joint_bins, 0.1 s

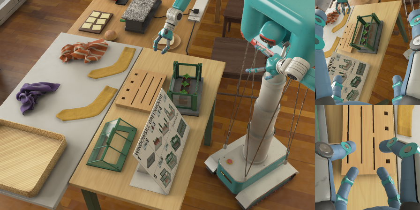R joints 2 84 -36 102 80 -13 105, 429 -483 224, 67 26 -70, 10 -96 -26, 47, tips 0 -30 123, 30 0 123, 0 30 123, -30 0 123. L joints 39 67 -21 129 -56 64 -119, 314 145 518, -11 -85 -51, -99 5 13, 126, tips 0 73 123, 73 0 123, 0 -73 123, -73 0 123. Torso joints 664. Base. Camera 1305 933 1564, -35 -58 -73, -84 54 -3

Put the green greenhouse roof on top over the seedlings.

129 127 130 121 134 124 135 94 128 128 128 128 128 128 128 128 128 128 128 128 128 128 128 128 128 128 128 255 128 128 128 128 128 128 128 128 128 128 128 128 128 128 128 128
